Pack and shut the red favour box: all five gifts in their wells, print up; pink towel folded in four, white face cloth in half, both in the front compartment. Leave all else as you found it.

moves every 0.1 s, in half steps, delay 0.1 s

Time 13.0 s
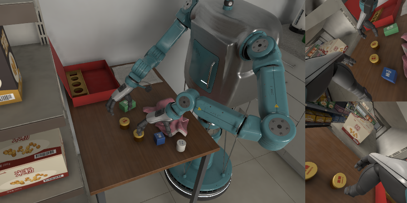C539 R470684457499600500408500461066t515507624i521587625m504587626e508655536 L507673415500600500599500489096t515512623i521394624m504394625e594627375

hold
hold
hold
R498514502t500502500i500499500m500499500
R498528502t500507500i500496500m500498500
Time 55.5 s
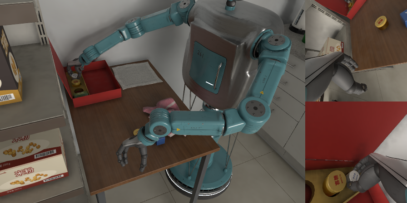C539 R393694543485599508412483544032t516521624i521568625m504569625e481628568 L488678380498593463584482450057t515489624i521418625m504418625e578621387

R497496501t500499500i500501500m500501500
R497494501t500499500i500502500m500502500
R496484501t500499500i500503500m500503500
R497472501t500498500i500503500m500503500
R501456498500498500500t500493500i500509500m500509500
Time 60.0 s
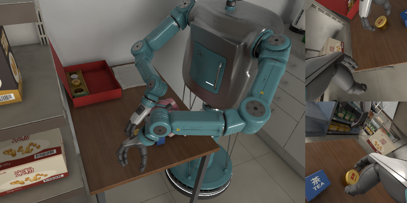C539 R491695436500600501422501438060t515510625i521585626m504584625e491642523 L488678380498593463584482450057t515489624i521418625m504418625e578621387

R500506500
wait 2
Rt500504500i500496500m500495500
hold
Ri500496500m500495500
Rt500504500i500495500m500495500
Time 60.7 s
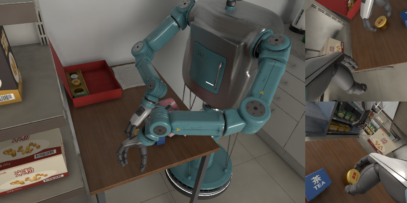C539 R491697436500600500422501438055t515511625i521582626m504581625e492642523 L488678380498593463584482450057t515489624i521418625m504418625e578621387

Ri500495500m500495500
Rt500504500i500495500m500495500
Rt500504500i500494500m500495500
Rt500504500i500494500m500495500
Rt500499500i500497500m500501500
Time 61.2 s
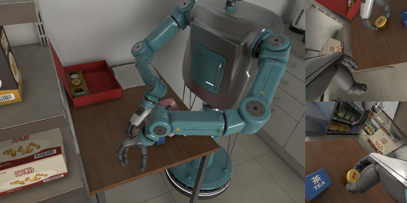C539 R491697436500600500422501438044t516516625i521575626m504575625e492642523 L488678380498593463584482450057t515489624i521418625m504418625e578621387

Rt500506499i500497499m500499499
Rt500511498i500495498m500498499
Rt501516497i500492498m500496499
Rt501514498m500496499
Ri500490499m500495499
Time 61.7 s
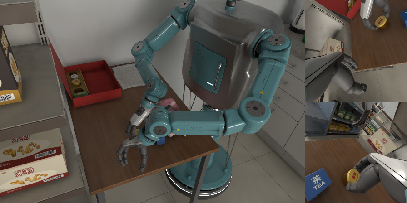C539 R491697436500600500422501438041t515518624i521574625m504574625e492642523 L488678380498593463584482450057t515489624i521418625m504418625e578621387

hold
hold
hold
R500478500
R500454500e485480500
R500434500e480470496
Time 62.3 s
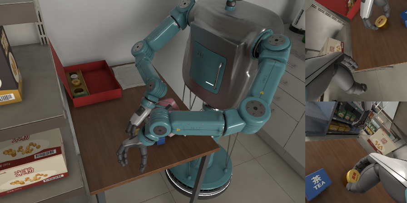C539 R491695436500600500422501438041t515517624i522573626m504573625e492642523 L488678380498593463584482450057t515489624i521418625m504418625e578621387

R500428500
R500432500
R500444500
R500466500
hold
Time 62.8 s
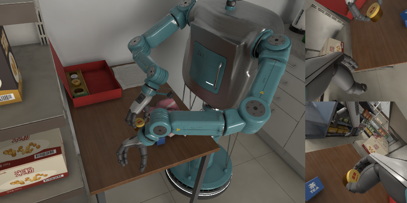C539 R491678436500600500422500438041t515517624i522573626m504573625e487635522 L488678380498593463584482450057t515489624i521418625m504418625e578621387

hold
hold
Re508512500
Re527540502
R501500498e544560501
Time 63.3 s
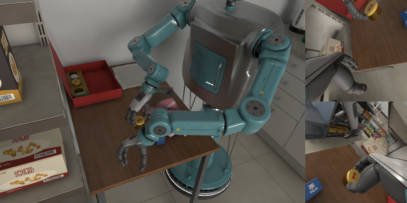C539 R491677436500600500422501438041t515517624i522573626m504573625e488635521 L487678380498593463584482450057t515489624i521418625m504418625e578621387

Re555564498
Re559560498
Re564556495
Re568552490
Re571546487
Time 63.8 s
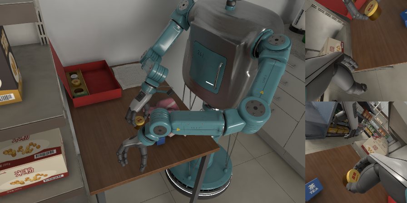C539 R491677436501600500422501438041t515517624i522573626m504573625e502651521 L488678380498593463584482450057t515489624i521418625m504418625e578621387

R499500502e560534487
Re533516494
R500500500
hold
Rt502514498i498491498
hold
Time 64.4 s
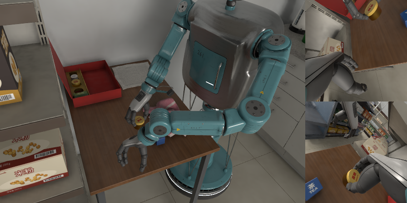C539 R491677436500600500422501438041t515517624i522573626m504573625e514658518 L487678380498593463584482450057t515489624i521418625m504418625e578621387

B500499498
B500497489
B501494475
B501490461
B501487448
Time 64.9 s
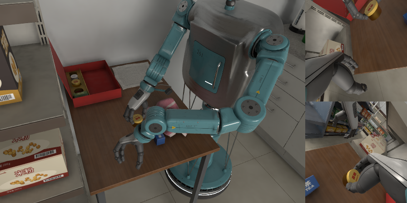C539 R488677441500600500420500441041t516517624i520573626m504573625e513658522 L482678385496593463583482447057t515490624i521418625m504418625e573621388

B501484438
B501483433
B500482431
B500483432
B501484437
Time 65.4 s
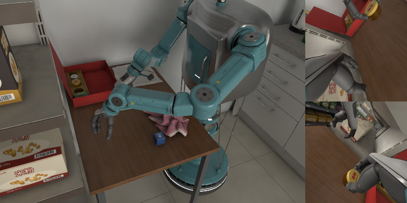C539 R470677475500600500408500461041t516517624i520573626m504573625e514658548 L452678422488593465568482429057t515489624i521418625m504418625e541621404

B501487445
Rt500514498i500491498m501496499 B501489457
B500493471
B500497486
B501498492
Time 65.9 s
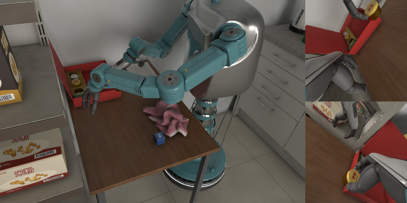C539 R462677504500600500402500479041t516517624i521573626m504573625e519658568 L434678456482593467553481417057t515489624i521418625m504418625e518621421

B503496484
B504493468
B506490453
B507487442
B508485435
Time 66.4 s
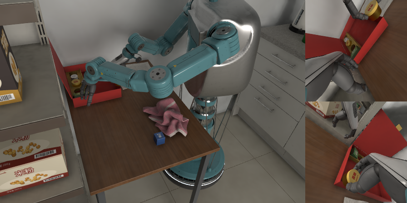C539 R459677519500600500401500489041t516517624i521573625m504573625e522658577 L427678473478593470545482412057t515489624i521418625m504418625e507621431

B509484431
B509485430
B508486434
B507487441
B506489452
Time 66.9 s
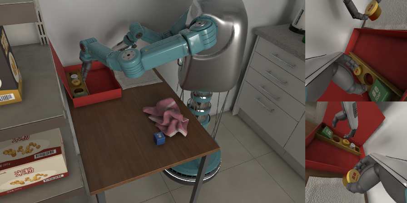C539 R457677560500600500401500515041t516517624i521573625m504573625e533658599 L414678524472593476521482404057t515489624i521418625m504418625e481621462

B505492465
B503496480
hold
hold
hold
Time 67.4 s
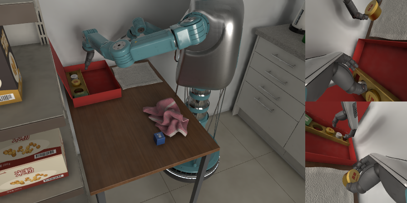C539 R459677578500600500403500526041t516517624i521573625m504573625e539658608 L413678547469593479510481402057t515489624i521418625m504418625e472621478

hold
hold
hold
L498500477496492495500t500501500i500499500m500498500
L496500451493484490500
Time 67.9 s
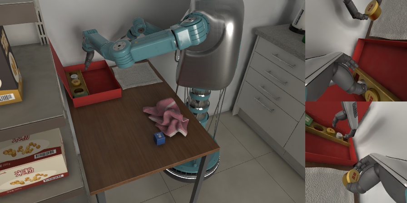C539 R459677577500600500403500526041t516517624i521573625m504573625e539658608 L413678547469593480510482402057t515489624i521418625m504418625e472621478

L493500429491476487500m500499500
L491502417488472484500
L491502410487470482500
L492504407485472483500
L493512409488476487500
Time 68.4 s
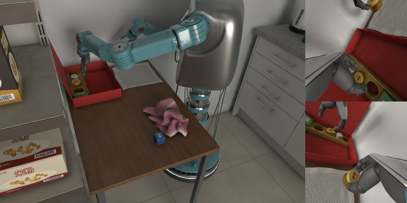C539 R459677577500600500403500526041t516517624i521573625m504573625e539658608 L412678528486593466527471408059t515490624i521417625m504416625e473619471

L492524411493482490500
L495532422495490494500
L496532441
L499520468
L499508488
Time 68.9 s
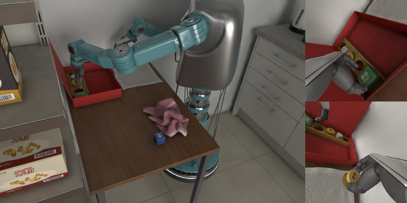C539 R459677577500600500403500526041t516517624i521573625m504573625e539658608 L411684506499591459537463415059t515490624i521417625m504416625e475620464

hold
hold
L500512500500498497500t500499500i500501500
L499526498501496494500t500494500i500503500m500502499
L499534498501496494500t500498500i500501500m500502500e496506518
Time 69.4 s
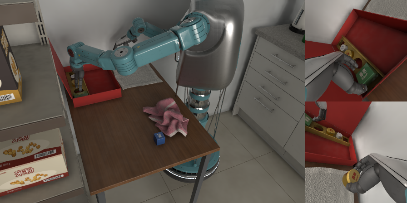C539 R459677577500600500403500526041t516517624i521573625m504573625e539658608 L411686505499591460537463415058t515490624i521417625m504416625e475621463

L499534498501498494500
L499528498
L500524500
hold
L499506498
